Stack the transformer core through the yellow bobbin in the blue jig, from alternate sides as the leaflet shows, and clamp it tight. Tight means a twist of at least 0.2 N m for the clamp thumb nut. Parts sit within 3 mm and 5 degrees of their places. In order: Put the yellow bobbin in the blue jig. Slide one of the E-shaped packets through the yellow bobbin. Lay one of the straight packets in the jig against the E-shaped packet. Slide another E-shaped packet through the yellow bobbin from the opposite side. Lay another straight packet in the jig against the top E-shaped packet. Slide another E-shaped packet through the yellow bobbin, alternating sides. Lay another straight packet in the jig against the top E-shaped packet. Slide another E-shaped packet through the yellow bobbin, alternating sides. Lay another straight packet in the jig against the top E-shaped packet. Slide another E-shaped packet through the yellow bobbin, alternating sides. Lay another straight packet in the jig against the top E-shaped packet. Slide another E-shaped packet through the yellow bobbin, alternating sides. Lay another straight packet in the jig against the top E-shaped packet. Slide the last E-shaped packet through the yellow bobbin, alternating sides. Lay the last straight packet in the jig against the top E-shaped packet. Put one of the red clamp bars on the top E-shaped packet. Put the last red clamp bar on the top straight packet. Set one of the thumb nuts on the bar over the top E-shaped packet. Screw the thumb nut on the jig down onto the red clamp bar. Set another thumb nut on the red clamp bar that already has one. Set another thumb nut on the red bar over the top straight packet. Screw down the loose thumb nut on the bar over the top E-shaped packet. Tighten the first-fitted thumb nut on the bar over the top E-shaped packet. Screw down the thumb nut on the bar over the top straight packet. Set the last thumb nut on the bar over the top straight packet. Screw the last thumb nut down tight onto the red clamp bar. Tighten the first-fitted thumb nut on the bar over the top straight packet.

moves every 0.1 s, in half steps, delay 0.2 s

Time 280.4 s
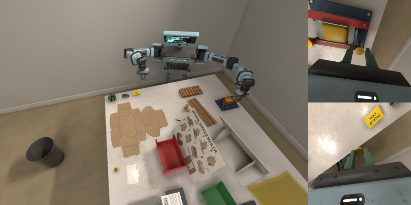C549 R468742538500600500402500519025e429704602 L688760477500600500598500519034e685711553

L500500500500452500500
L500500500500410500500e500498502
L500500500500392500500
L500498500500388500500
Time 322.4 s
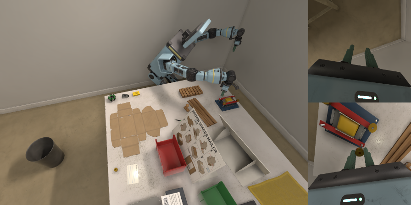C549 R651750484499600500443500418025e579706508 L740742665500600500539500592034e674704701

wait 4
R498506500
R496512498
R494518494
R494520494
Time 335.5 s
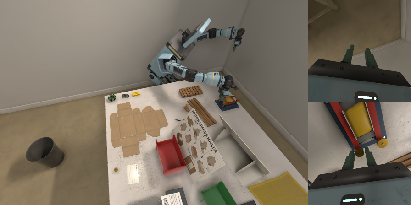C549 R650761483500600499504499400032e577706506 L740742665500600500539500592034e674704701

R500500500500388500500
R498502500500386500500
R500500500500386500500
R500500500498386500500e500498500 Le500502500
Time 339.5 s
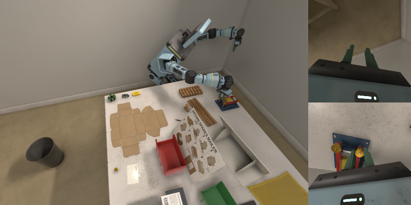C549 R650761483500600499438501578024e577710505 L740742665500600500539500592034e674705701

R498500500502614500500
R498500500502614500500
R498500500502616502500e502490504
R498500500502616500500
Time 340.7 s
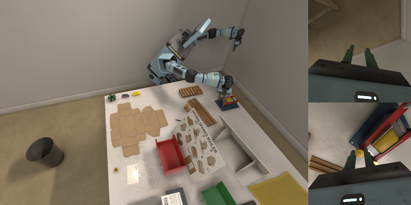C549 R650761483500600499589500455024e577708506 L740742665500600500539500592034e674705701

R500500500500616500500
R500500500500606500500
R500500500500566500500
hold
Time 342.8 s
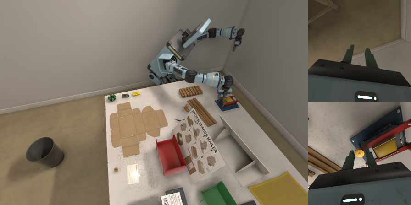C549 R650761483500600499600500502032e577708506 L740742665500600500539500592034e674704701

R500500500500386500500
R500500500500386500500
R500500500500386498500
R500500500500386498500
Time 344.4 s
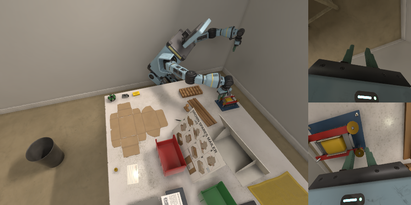C549 R650761483500600500406499465032e577711505 L740742665500600500539500592034e674703701

R502500500500456500500
hold
R500500500500500500500
R500500500500528500500
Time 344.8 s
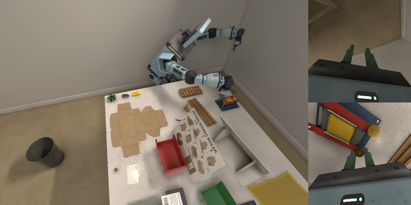C549 R650761483500600499444499417025e577711505 L740742665500600500539500592034e674703701

R500500500500574500500
R500500500500604500500
R500500500502612500500
R500500500502614500500
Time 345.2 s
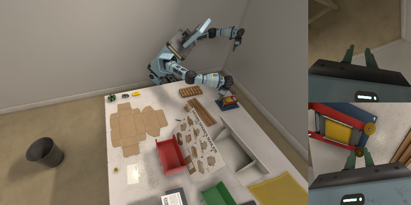C549 R650761483500600499425499434024e577711505 L740742665500600500539500592034e674703701

R500500500500614500500
R500500500500614500500
R498500500500616500500e496490500
R498500500502614500500
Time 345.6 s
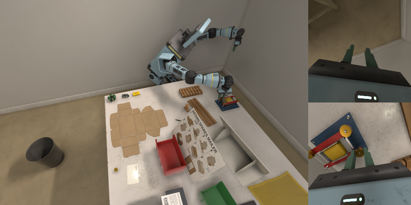C549 R650761483500600499401500513024e577711505 L740742665500600500539500592034e674703701

R500500500502614500500
R500500500502614500500
R498500500502614500500
R498500500502614500500
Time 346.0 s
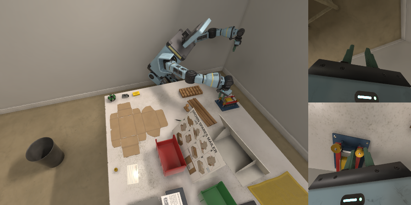C549 R650761483500600499446501584024e577710505 L740742665500600500539500592034e674703701

R498500500502616500500
R498500500502616500500
R498500500502614500500e502492502 Le500502500
R498500500502614500500
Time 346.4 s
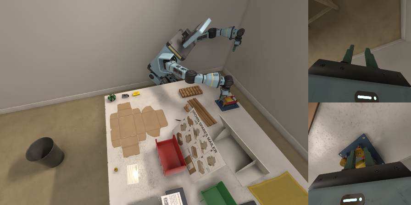C549 R650761483500600499530501595024e576710505 L740742665500600500539500592034e674703701

R500500500502614500500
R500500500502614500500
R500500500502614500500
R500500500500614500500
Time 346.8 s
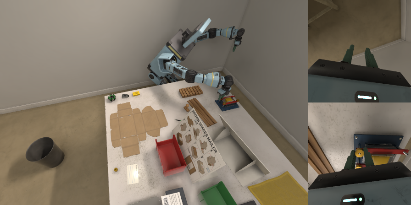C549 R650761483500600499592501539024e577709506 L740742665500600500539500592034e674704701

R500500500500614500500
R500500500500614500500e498490500
R500500500500614500500
R500500500502614500500
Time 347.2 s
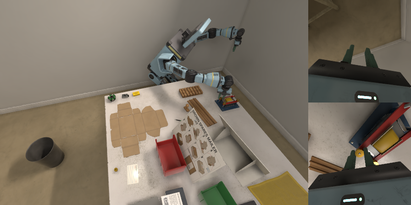C549 R650761483500600499589500454024e577708506 L740742665500600500539500592034e674704701

R500500500502614500500
R500500500502588500500
R500500500500542500500
hold
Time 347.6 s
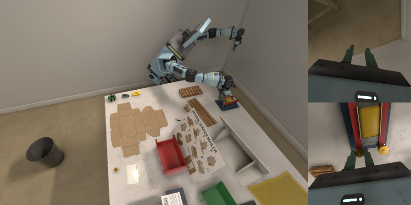C549 R650761483500600499533499405024e577707506 L739742665500600500539500592034e674704701

hold
R500500500500500500510
hold
hold
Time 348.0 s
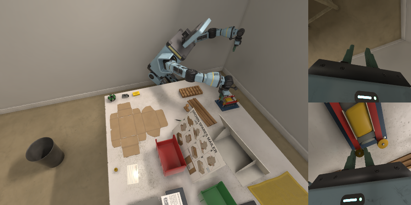C549 R650761483500600499504499400024e577707506 L740742665500600500539500592034e674704701

hold
hold
R500494500
R500484500
R500464502
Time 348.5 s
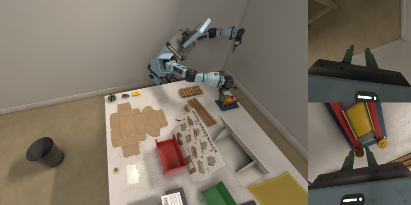C549 R650761483500600499504499400034e577707506 L740742665500600500539500592034e674704701

R500448500
R500434500
R498434500
R500448500
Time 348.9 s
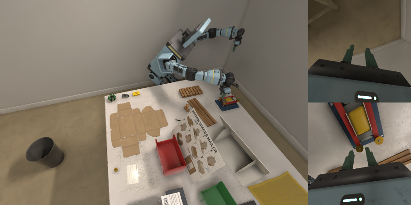C549 R650752483500600499504499400034e577703507 L740742665500600500539500592034e674704701

R500468500
R500486500
R500496500
R500500500
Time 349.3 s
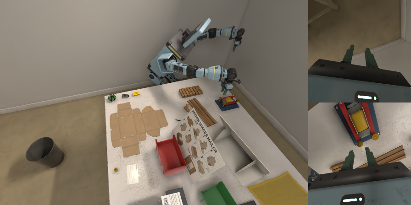C549 R650742483500600499504499400034e579699509 L740742665500600500539500592034e674704701

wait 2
B498498499
B494495497
B490492494
B486488492
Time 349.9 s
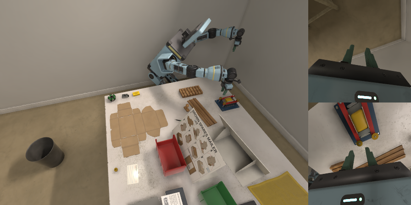C549 R649742482500600499504499400034e578699509 L739742665500600500540500592034e673704701

B481484491
B478481489
B474479487
B471476485
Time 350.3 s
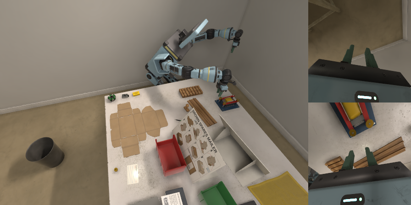C549 R639742479500600499501499400034e568699507 L732742659499600500541500591034e667704697

B468473483
B465471481
B462469480
B460467479
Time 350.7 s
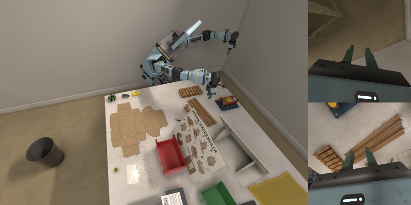C549 R611742471500600499496499400034e545699503 L714742646500600500546500589034e653704688

B458465479
B457464478
B456464477
B455463477
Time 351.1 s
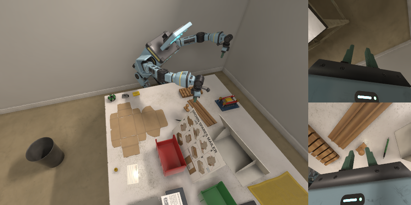C549 R581742464500600499491499400034e514699500 L694742633500600500551500586034e634704677

B454463477
B454463476
B455463476
B456464477
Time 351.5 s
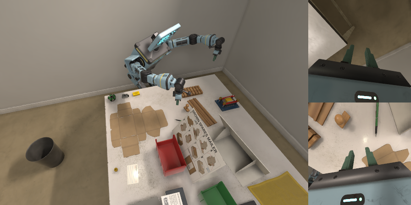C549 R539742457500600499483499402034e479699498 L665742617500600500558500582034e611704667

B457465478
B459466479
B461467480
B464470481
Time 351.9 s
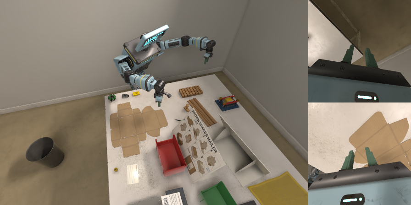C549 R501742454500600499476499403034e444699499 L638742604500600500564500577034e588704658

B466472482
B469474484
B472477486
B476480487
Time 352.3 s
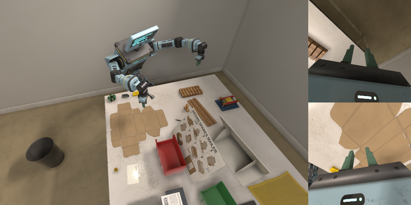C549 R470742453500600499470499405034e415699502 L615742595500600500568500573034e567704652

B479483489
B483485491
B487489493
B492493495
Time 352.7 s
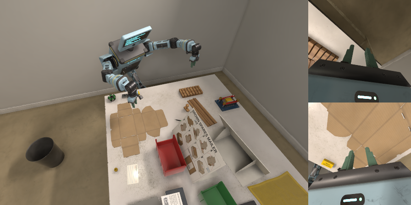C549 R450742454500600499467499406034e395699505 L600742590500600500571500571034e554704648

B496496498
hold
B500498499
B499495498
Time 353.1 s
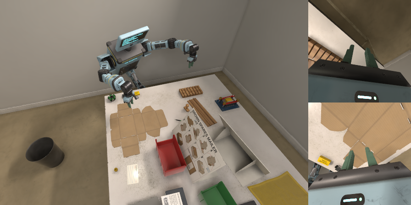C549 R443742454500600499466499406034e388699506 L595742589500600500571500570034e548704647

B499492497
B499490496
B499487495
B498485495
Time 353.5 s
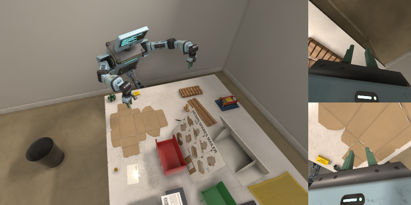C549 R441742453499600499465499406034e385699505 L594742587500600500572500570034e547704645

B498483494
B498481493
B498478492
B498476491
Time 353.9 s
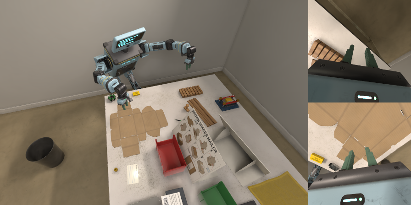C549 R431742448499600499463499407034e378699502 L586742579500600500573500568034e541704639

B498474490
B498472490
B498471489
B497470488
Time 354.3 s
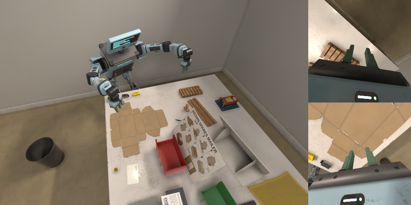C549 R416742441499600499461499408034e365699497 L575742568500600500575500566034e533704630

B497468488
B497466488
B497465487
B496464486
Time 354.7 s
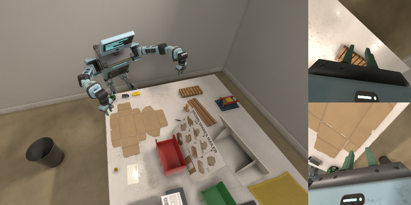C549 R398742434499600499457499410034e349699491 L561742554500600500577500563034e521704618

B496463486
B497462486
B497461486
B496460486
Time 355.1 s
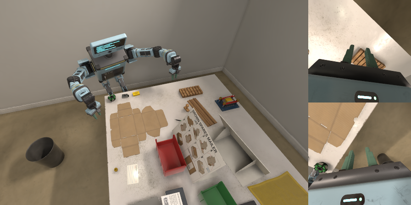C549 R375742426499600499454499411034e329699485 L543742539500600500580500560034e506704605

B496461485
B496461485
B496461485
B497461486
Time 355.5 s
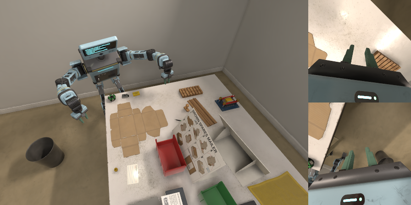C549 R350742418499600499450499414034e308699479 L524742524500600500583500556034e490704591

B497461486
B496461486
B496462486
B497463486
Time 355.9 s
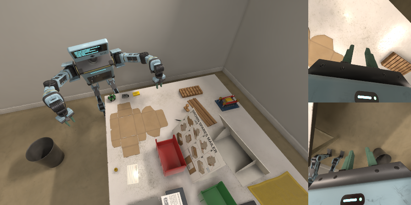C549 R326742411499600499446499416034e286699474 L504742509500600500585500553034e473704578

B497465486
B497465487
B497467488
B497468488
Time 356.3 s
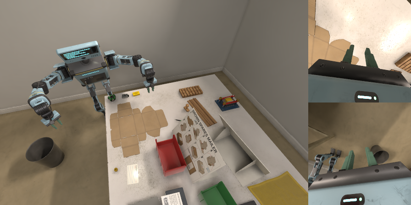C549 R305742406499600499443499418034e265699471 L487742498500600500587500549034e456704566

B497470488
B497471489
B497473490
B498475491
